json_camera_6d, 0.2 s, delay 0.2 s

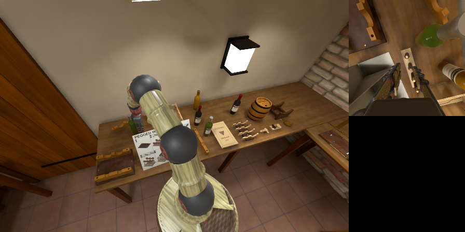R -259 102 1084, 0 66 75, -4 -75 66, 36. Base. Camera 1868, 0 -65 -76
{"arm": {"position": [-0.259, 0.102, 1.084], "rotation": [-0.999, 0.033, -0.028, -0.043, -0.754, 0.656], "gripper": 0.036}, "base": [0.000, 0.000, 0.000]}

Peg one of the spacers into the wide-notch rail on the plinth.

{"arm": {"position": [-0.234, 0.112, 1.122], "rotation": [-0.999, 0.027, -0.025, -0.036, -0.757, 0.653], "gripper": 0.036}, "base": [0.000, 0.000, -0.001]}
